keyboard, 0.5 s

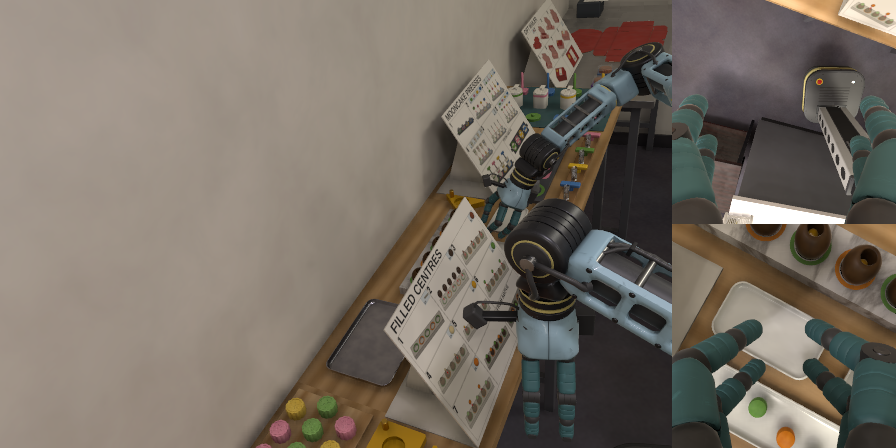R 229 878 1167, -50 86 1, 2 0 100, 31, tips 19 -24 131, 19 24 131, -19 24 131, -19 -24 131. L 145 598 464, 0 100 0, 23 0 97, 112, tips 19 66 131, 19 -66 131, -19 -66 131, -19 66 131. Base. Camera 1823, -11 56 82, 98 19 0

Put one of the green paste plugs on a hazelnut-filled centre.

R> d30 f28 s57 q7 x1
